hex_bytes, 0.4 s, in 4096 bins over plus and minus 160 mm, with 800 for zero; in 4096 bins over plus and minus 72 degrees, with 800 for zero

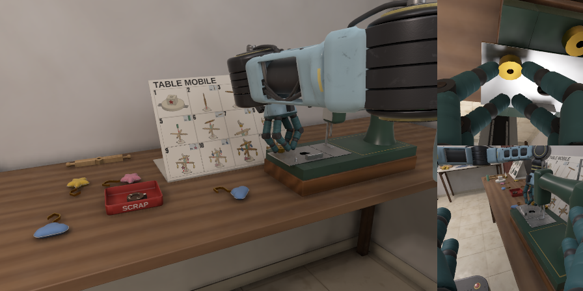R 631 105 782, -99 7 -14, -14 9 99, 112, tips 19 -66 131, 19 66 131, -19 66 131, -19 -66 131. L 172 274 805, 14 97 -22, 84 0 54, 19, tips 19 18 131, 19 -18 131, -19 -8 128, -19 9 128. Camera 370, -1 31 95, 100 2 0

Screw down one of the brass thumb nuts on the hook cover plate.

80080080080080080000080080080080080080080080080080080080084575C7F695C7FFD21F768017CE7E580084B7DB8008467E28007B17E2
